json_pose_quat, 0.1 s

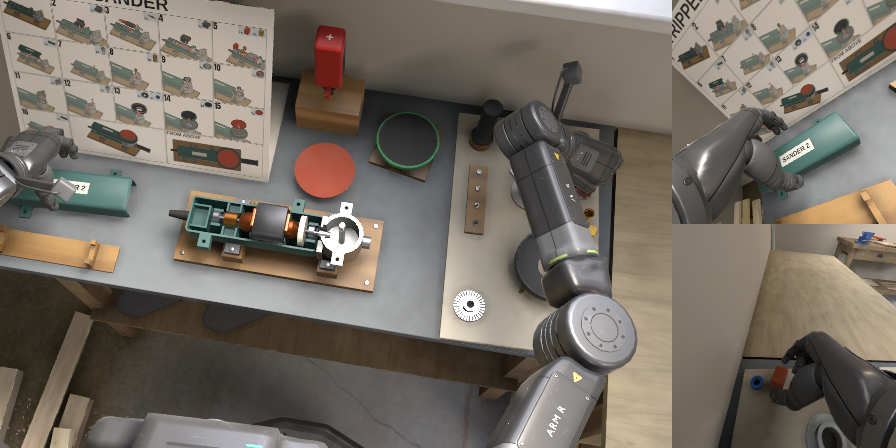R 679 -415 49, 48 -16 -86, -33 -95 0, 27, tips 15 18 124, 15 76 125, 6 43 74, -10 40 66, -21 39 60. L 491 410 63, -1 0 -100, -100 -4 1, 76, tips 15 -1 125, 24 -92 126, 7 -92 126, -10 -40 66, -21 -39 59. Base. Camera 72 -94 1143, 36 5 -93, 16 -99 0
{"right": {"position": [0.679, -0.415, 0.049], "rotation": [0.043, 0.952, -0.159, 0.257], "gripper": 0.027, "thumb": [0.015, 0.018, 0.124], "index": [0.015, 0.076, 0.125], "middle": [0.006, 0.043, 0.074], "ring": [-0.010, 0.040, 0.066], "little": [-0.021, 0.039, 0.060]}, "left": {"position": [0.491, 0.410, 0.063], "rotation": [0.001, 0.721, -0.693, -0.003], "gripper": 0.076, "thumb": [0.015, -0.001, 0.125], "index": [0.024, -0.092, 0.126], "middle": [0.007, -0.092, 0.126], "ring": [-0.010, -0.040, 0.066], "little": [-0.021, -0.039, 0.059]}, "base": [0.000, 0.000, 0.000]}

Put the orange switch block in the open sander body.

{"right": {"position": [0.679, -0.415, 0.039], "index": [0.014, 0.076, 0.125], "little": [-0.021, 0.039, 0.059]}, "left": {"ring": [-0.010, -0.040, 0.065]}}
